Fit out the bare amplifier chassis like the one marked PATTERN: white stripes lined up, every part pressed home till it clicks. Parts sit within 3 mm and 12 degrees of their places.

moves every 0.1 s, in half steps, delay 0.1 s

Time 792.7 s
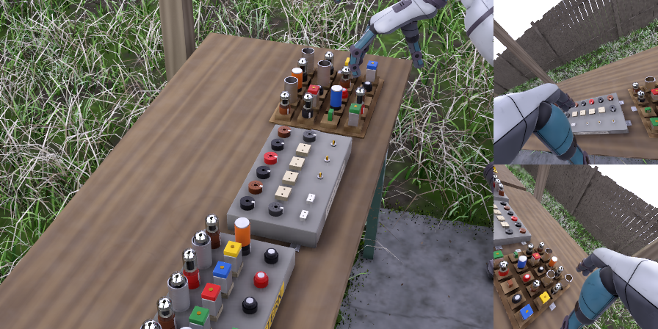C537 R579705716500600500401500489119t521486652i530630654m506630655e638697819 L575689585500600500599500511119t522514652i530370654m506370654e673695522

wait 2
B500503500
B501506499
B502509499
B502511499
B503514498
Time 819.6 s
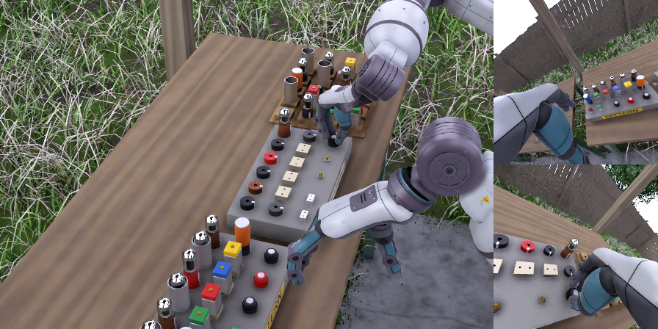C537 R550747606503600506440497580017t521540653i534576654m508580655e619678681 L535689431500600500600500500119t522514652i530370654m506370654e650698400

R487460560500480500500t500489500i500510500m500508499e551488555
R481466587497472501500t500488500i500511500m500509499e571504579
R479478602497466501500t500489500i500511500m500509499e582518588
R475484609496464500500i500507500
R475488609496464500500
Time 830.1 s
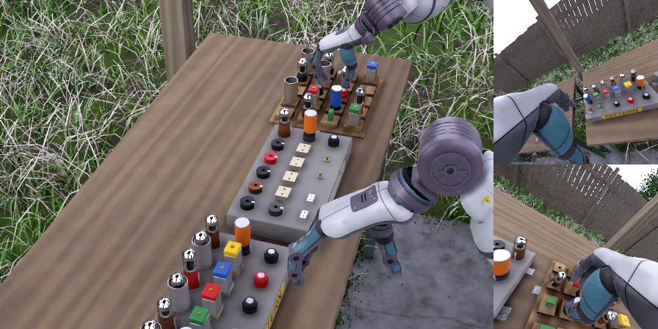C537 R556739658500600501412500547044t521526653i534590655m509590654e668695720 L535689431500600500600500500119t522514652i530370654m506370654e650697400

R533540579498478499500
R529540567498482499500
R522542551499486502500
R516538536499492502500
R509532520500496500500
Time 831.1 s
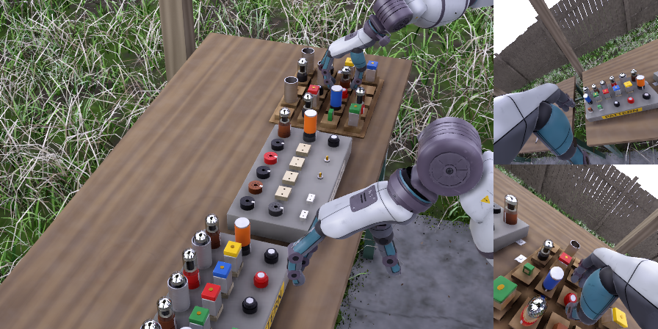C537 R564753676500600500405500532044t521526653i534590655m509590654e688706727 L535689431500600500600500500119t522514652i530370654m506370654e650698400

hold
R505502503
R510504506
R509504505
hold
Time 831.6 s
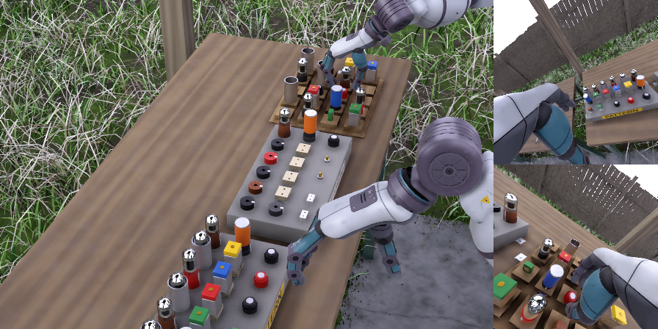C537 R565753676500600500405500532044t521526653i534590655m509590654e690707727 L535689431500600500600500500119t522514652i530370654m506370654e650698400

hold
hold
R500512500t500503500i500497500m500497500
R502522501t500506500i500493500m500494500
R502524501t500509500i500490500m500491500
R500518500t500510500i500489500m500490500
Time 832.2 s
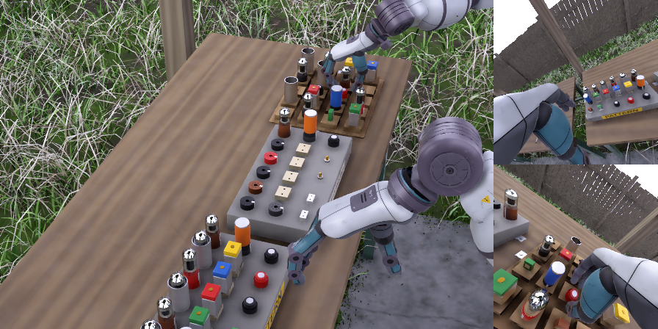C537 R565757677500600500405500532032t521531653i534583655m509584654e690708727 L535689431500600500600500500119t522514652i530370654m506370654e650698400

R500512500t500510500m500489500
R500506500t500508500i500495500m500495500
R500502500t500502500i500496500m500496500
Rt500501499i499498499m500498499
Rt500503499i499498499m500497499
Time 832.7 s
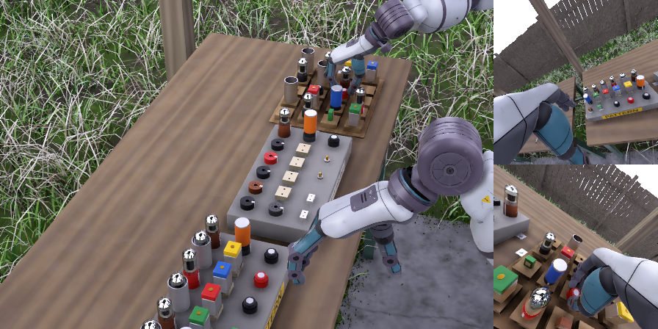C537 R565758676500600500405500532017t521538653i533575654m509576655e690708727 L535689431500600500600500500119t522514652i530370654m506370654e650698400

Rt501506498i499497499m500496498
Rm500496499
R500500500i500498500
R500490500t500507499i500498500m499495499
R500476500i500497499m499495498
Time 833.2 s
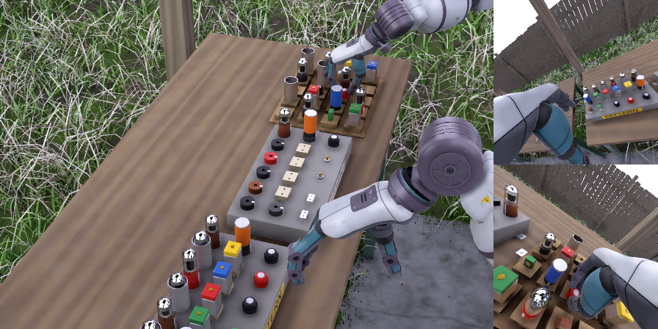C537 R565758676500600500405500532015t522539653i533574655m509576655e690708727 L535689431500600500600500500119t522514652i530370654m506370654e650698400

R498450499t500508498m500494498
R498430492t500509498i500496499m500493497
R493416470t500510497
R487414445t500511497i499496499m499492497
R481424420t500512497i499495499
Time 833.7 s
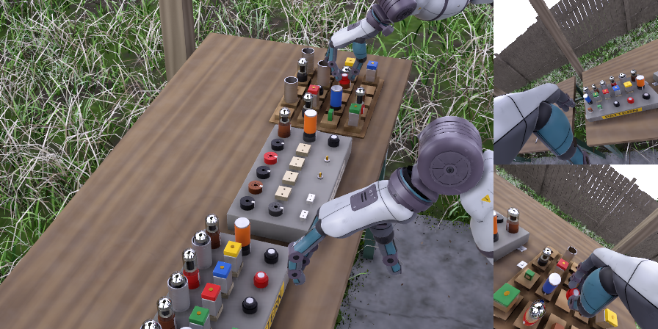C537 R564740671500600499405500532014t522540653i534573654m509576655e684704726 L535689431500600500600500500119t522514652i530370654m506370654e650698400

R478442406t500513496m499491496
R477458396i499494498m500490496
R476468394t501514496e414452464
R476478391t500512497i499495498
R475484388t501514496
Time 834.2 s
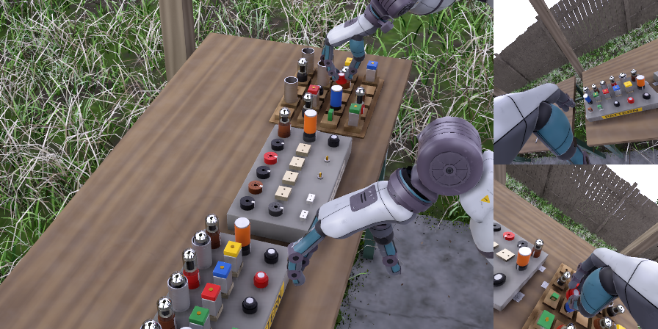C537 R558729644500600500405500532013t521540653i534572654m509575656e663693718 L535689431500600500600500500119t522514652i530370654m506370654e650697400

R475496388t501515496i499494499m499489495
R475502388t501517495i499494498e413468444
R477506389t501516495e416466438
R477512389t500514496i499495498m500490495e418470435
R476520391t500512496
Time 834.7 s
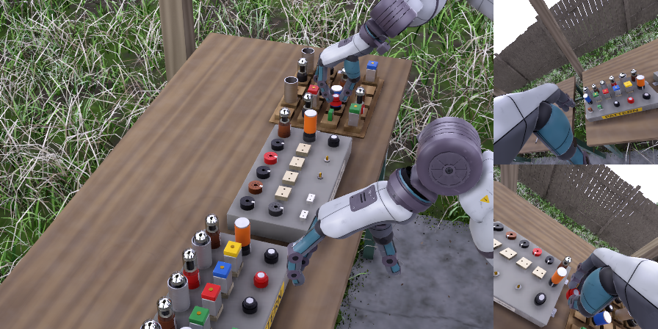C537 R551729615500600500405501532013t521541653i534572654m509575656e639684703 L535689431500600500600500500119t522514652i530370654m506370654e650698400

R476530394t500512497i499496499
R479538405
R483544421t501512497
R488546443e460504459
R493544463t501510497i499497499m499491496
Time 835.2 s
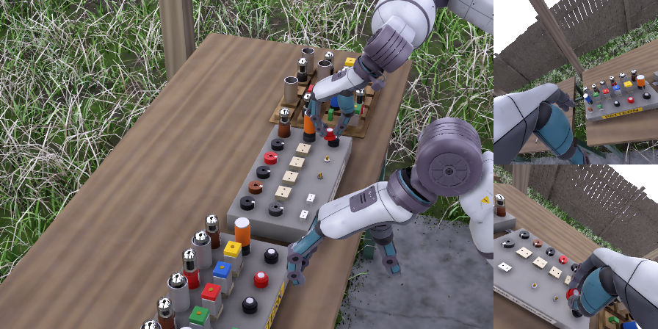C537 R546739592501600500405501532013t521540653i534572655m510575655e622684687 L535689431501600500600499500119t522514652i530370654m506370654e650698400

R498536480t500508498i499498499m499492496
R499528490t500506499i499499500m499493497
R498514499t500507498m499492496
R500504500t500508498
Ri500498499m500493497
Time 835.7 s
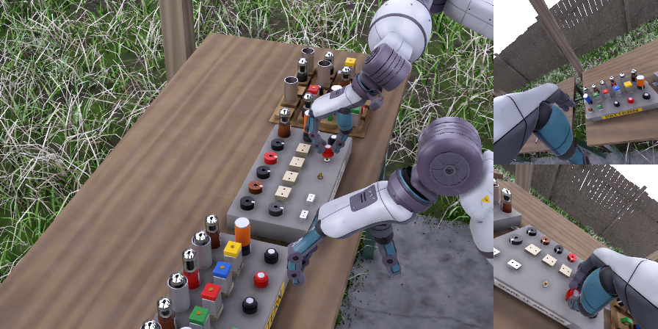C537 R545745589500600500405500532014t521540653i533573655m509575655e620686685 L535689431500600500600500500119t522514652i530370654m506370654e650698400

Rt500507498
R500500500502500501500
R501500498506500506500t500508498
R502500497510500511500t500509498m499492497
R502500497510500511500t501510497i499498499m499492496
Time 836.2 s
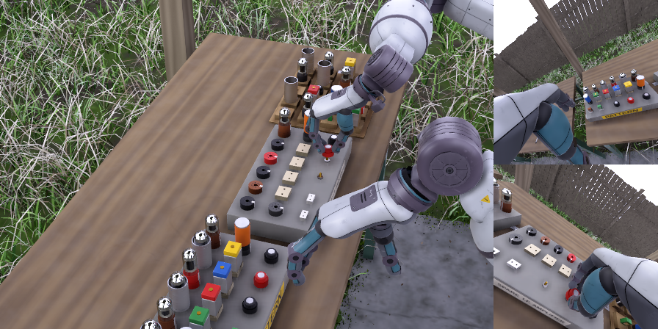C537 R545745589496600503405496532013t521540653i534573655m509575655e619685684 L535689431500600500600500500119t522514652i530370654m506370654e650698400

R501500498507500507500
R501508498
R500514500502500501500t500511497i500496499m500491496
R500518500t500513497i499495499m500490496
R500514500i499495499
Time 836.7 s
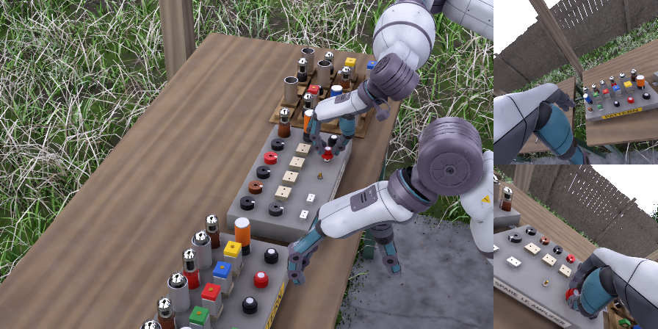C537 R545747589493600507406491532013t522540653i534572654m509575655e618686683 L535689431500600500600500500119t522514652i530370654m506370654e650698400

Rt500513496
Rt500511497i499496499
Rt500509497i500497499m500491496
Rt500508498i500498499m500492496
R500502500t500507498i500499499
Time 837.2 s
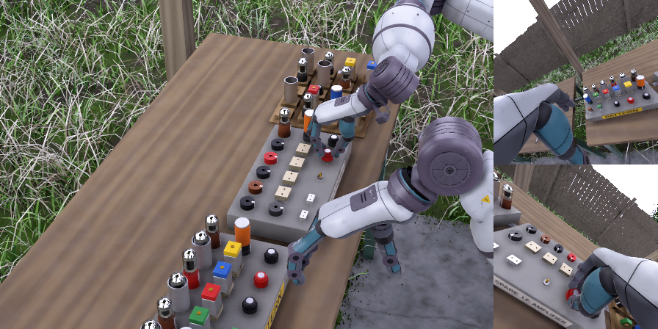C537 R545748589493600507406491532013t521540653i534572655m509575655e618686683 L535689431500600500600500500119t522514652i530370654m506370654e650698400

R500508500
R500516500t500508498
R498522499t501511497i499497499m499491496
R501526498t501513496i499496499m499490495
R500530500t502517495i499494499m499488495
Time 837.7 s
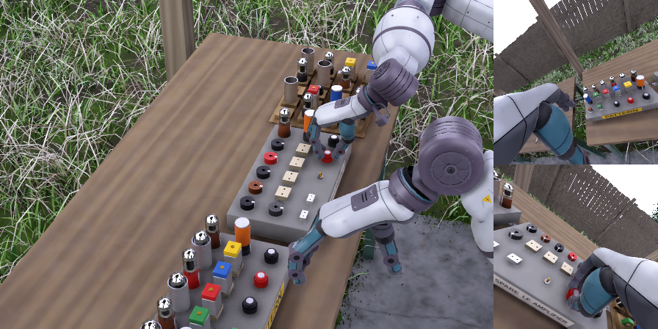C537 R545750589492599507406491532013t521541653i534573654m509576655e618688683 L535688431500600500600500500119t522514652i530370654m506370654e650697400

R497532501t503521493i498489497
R497530501t504524492i498487496m499485494
hold
R497530501t503522492i497489495
Rt503521493i497490496m500486494
R497528501t504520494i498491497m500486495
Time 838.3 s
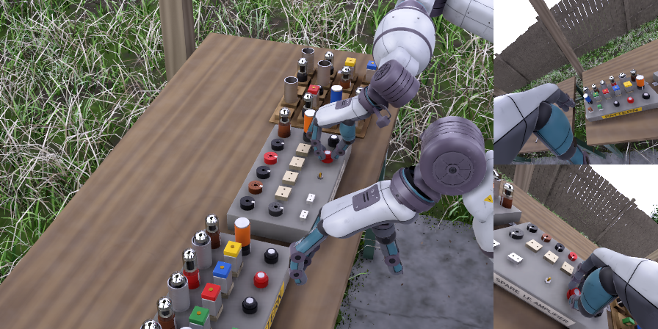C537 R545750589492599507406490532011t520542652i534571654m508576655e618688683 L536688431500600500600500500119t522514652i530370654m506370654e650698400

R497512501t504522493i498489496m500485494
R497498501
R497494501t503521493i498490496m499486494
Rt503519494i498491497m499487495
Rt503517495i498493498m500489495
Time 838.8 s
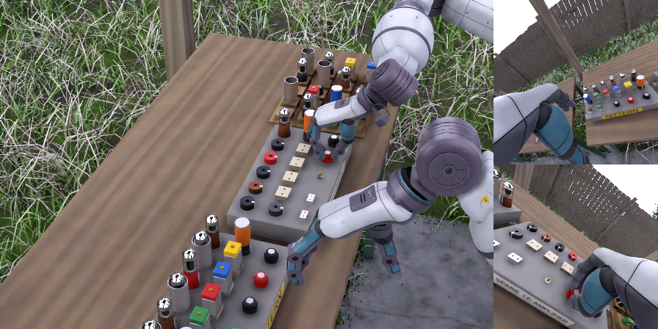C537 R545750589494600507406492532011t520542652i534571654m508576656e618688683 L535689431500600500600500500119t522514652i530370654m506370654e650698400

Rt503516495i498494498
Rt502511497i499496498m500492497
R498498499t500504499i500498499m499497499
R498500499t499500500i500499500m499500500
Ri500501500m500501500
R500498500t500500499m500502500
R501486503t501500500i500502500m500502500e504486500
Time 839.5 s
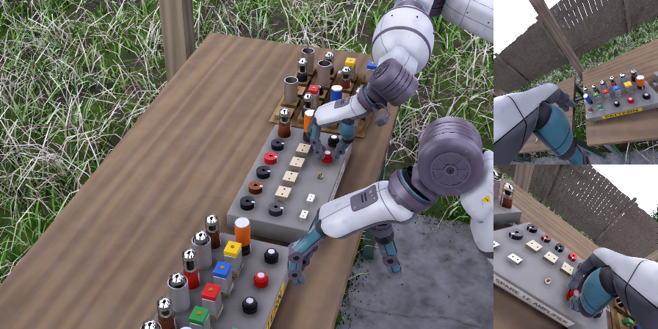C537 R545750589493600507406491532015t520539653i534572654m508577656e618688683 L535689431500600500600500500119t522514652i530370654m506370654e650698400

R500468504t501498500i500503500m500503500
R500442512t501493500i500509500m500507499
R501424524t501490500i500512500m500509499
R502420550498500499500t500489500i500513500m501510499
R501426574t500492500i499509500
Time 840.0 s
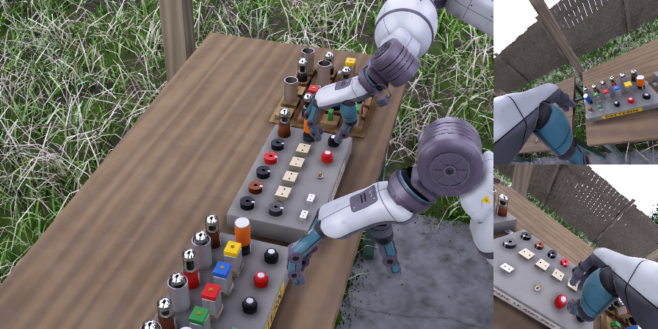C537 R545734594493600507406491532036t521530653i534585654m508587655e623682687 L535689431500600500600500500119t522514652i530370654m506370654e650698400

R503446594498500496500t500496500e564492561
R501464604e569500564
R502484612498500496500
R501496613
R502508614497502498500
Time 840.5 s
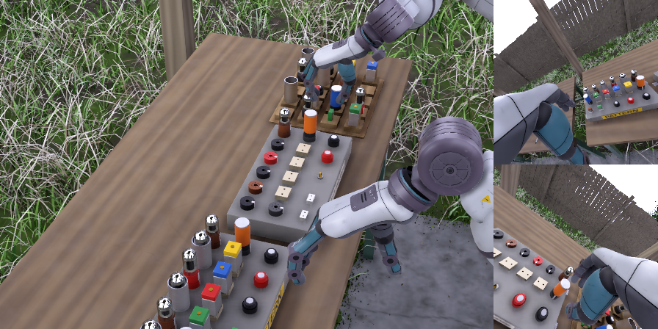C537 R546726624496600504405495532044t521526653i533590654m509590655e641684704 L535689431500600500600500500119t522514652i530370654m506370654e650698400

R502516612
R502522612499500497500e569530548
R501528609499500497500e569532545
R502532607497500498500e569532540
R503540605
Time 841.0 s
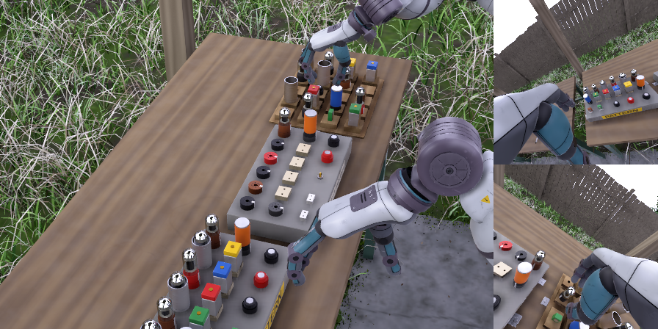C537 R547732650498600502405497532044t521526653i533590654m509590655e660693717 L535688431500600500600500500119t522514652i530370654m506370654e650697400

R501546604498500499500
R500548599498500499500
R501552590499500497500
R502550577498500499500
R501548559498500499500
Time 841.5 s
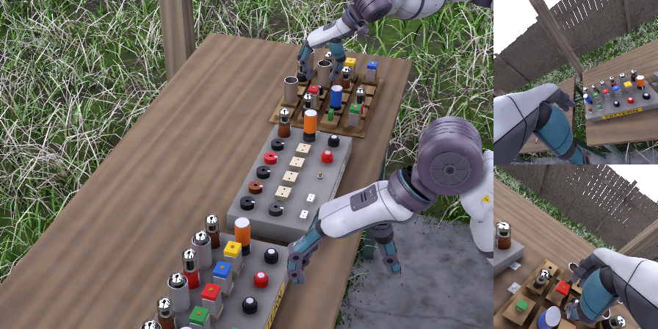C537 R548745675499600500405499532044t521526653i533590654m509590655e674702723 L535689431500600500600500500119t522514652i530370654m506370654e650698400

R501544543
R500534523
R500526512
R500514504
hold
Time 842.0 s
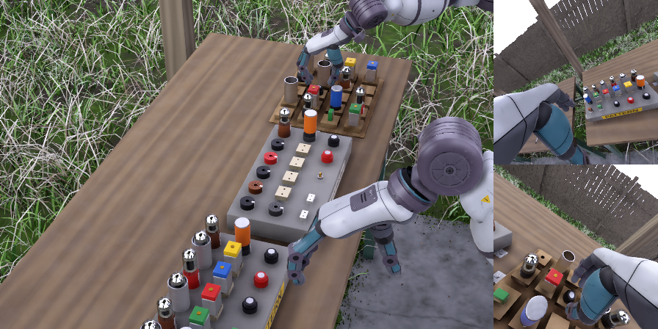C537 R548753681500600500405500532044t521526653i533590654m509590655e677705724 L535689431500600500600500500119t522514652i530370654m506370654e650698400

hold
R499512497t500502500i500499500m500498500e499496497
R498524499t500505500i500496500m500495500e498498499
R498526499t500508500i500492500m500491500e497502501
R500522500t500510500i500490500m500490500e499504502
R500512500t500510500i500489500m500489500
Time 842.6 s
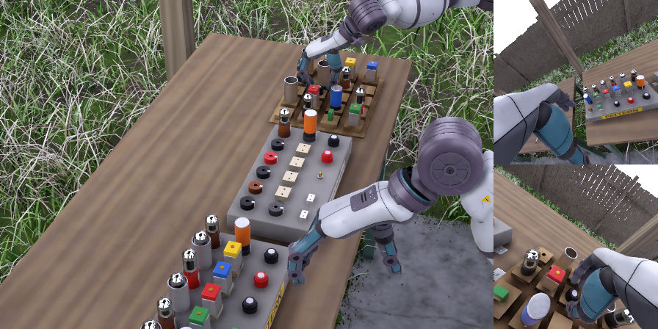C537 R548757681500600500405500532031t521532653i533584654m509583655e677705724 L535689431500600500600500500119t522514652i530370654m506370654e650697400

R500506500t500509500i500494500m500495500
Rt500502500i500496500m500495500
Ri500499500m500498499
Rt501502499i500498499m500496498
Rt501506498i500497499m500495498
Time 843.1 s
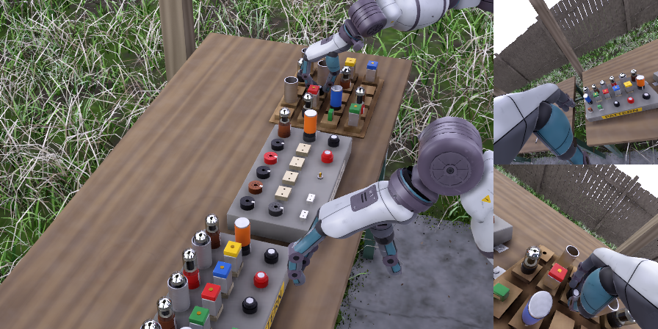C537 R548758681499600500405499532017t521538653i533576654m509576655e677705724 L535689431500600500600500500119t522514652i530370654m506370654e650697400

Rm500496499
R500500500
R500490500t500505499
R500476500
R499452497
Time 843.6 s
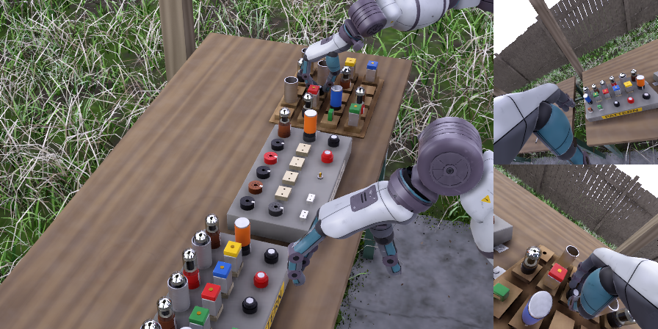C537 R548757681500600500405500532015t522539653i534574654m510575655e677705724 L535689431500600500600500500119t522514652i530370654m506370654e650697400

R498430492
R498416468t500506499i499498500m499495498
R497418444t500507499e465468485
R494428419t500508498i499497499m499494498e452460479
R492440406t500510498i500495499m500493498
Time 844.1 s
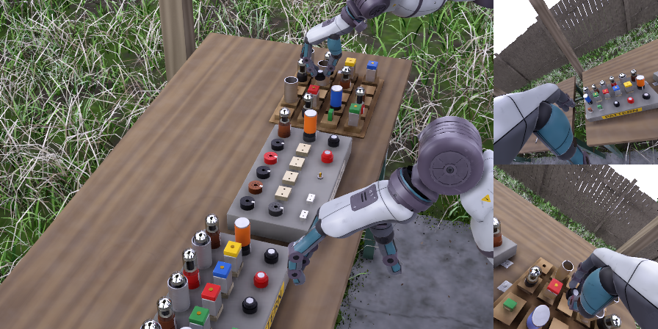C537 R547739673499600500405499532014t522540653i533574654m509575655e670698722 L535689431500600500600500500119t522514652i530370654m506370654e650697400

R493456397
R493466394t500512497i499495499m500492497
R494474393t500513496i499494498m499490496e435466464
R492480391t500514496i499493498m499489496e434462459
R493484390t501515495m499489495e433466456
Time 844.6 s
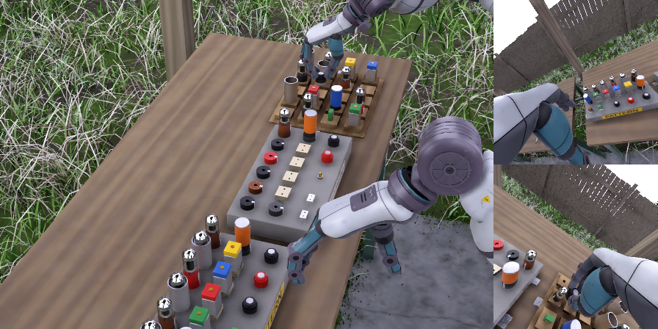C537 R545728646500600500405500532013t521540653i534573654m509575656e654690713 L535689431500600500600500500119t522514652i530370654m506370654e650698400

R493488390e430468450
R493494390498500499500t500513496i499494498e431472448
R493498390t500512497i499495498m500490496e430474442
R491502389m500491496e430474438
R491504389t500512497e432474435
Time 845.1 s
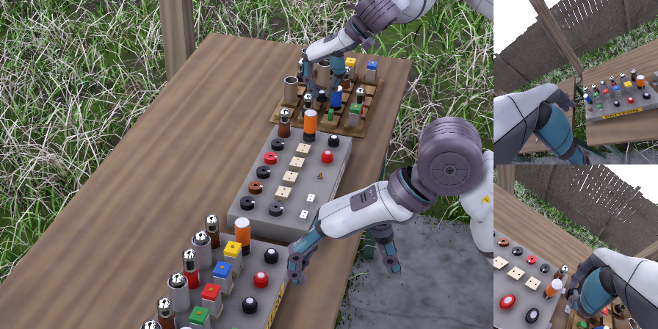C537 R543726617500600500405500532013t521540653i534572654m509574656e635682699 L535689431500600500600500500119t522514652i530370654m506370654e650698400

R493510390t500512497i499496499
R493516390t500511497
R495524391
R494530395t500510497i499497499m499492496e440492423
R494538407t500509498
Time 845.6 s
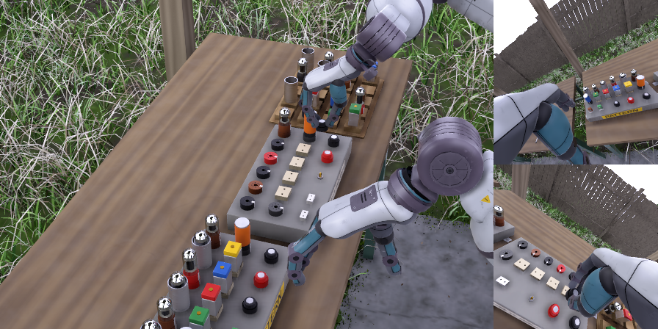C537 R541730588500600500405501532013t521540653i534572654m509574656e618679680 L535689431500600500600500500119t522514652i530370654m506370654e650698400

R493544423
R497550448
R498550473
R501540491
R501528498
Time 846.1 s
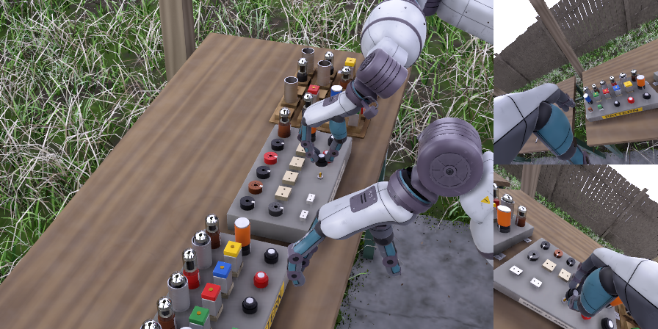C537 R539743573500600500405500532013t521539653i533573654m509574656e610683671 L535689431500600500600500500119t522514652i530370654m506370654e650698400

R500514500
hold
hold
hold
R503500499506500506500
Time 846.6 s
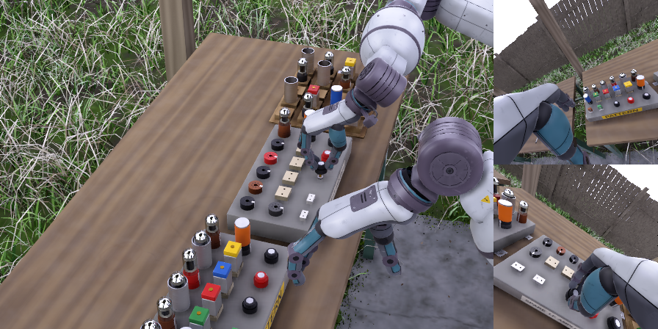C537 R539745573500600500405500532013t521539653i533573654m509574656e610684671 L535689431500600500600500500119t522514652i530370654m506370654e650698400

R503500499511500509500
R502500497511500509500t500508498i500498500
R499502497507500507500
R500508500i500498499
R502514501t500507498m500493497
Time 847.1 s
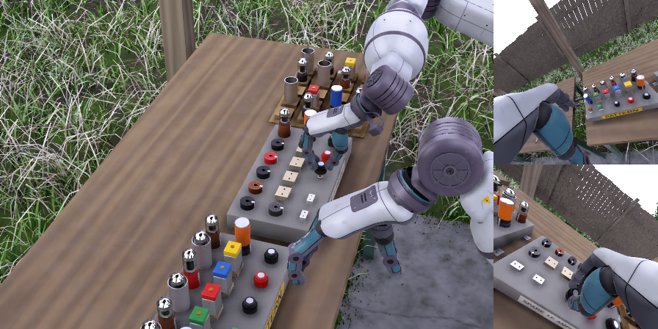C537 R539746573494600507406492532014t521539653i534573655m509574656e609683668 L535689431500600500600500500119t522514652i530370654m506370654e650698400

R500516500t500506498
R500514500t500507498
Rt500511497i499497499m499492496
Rt501515496i499495499m499490495
Rt501516496
